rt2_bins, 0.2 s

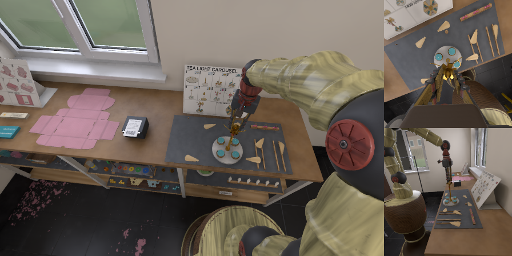R 493 3 255, 0 0 -100, -43 -90 0, 28. Base. Camera 48 193 865, 57 1 -82, 2 -100 0

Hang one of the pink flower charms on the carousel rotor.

0 130 125 142 128 128 129 200 128 128 128
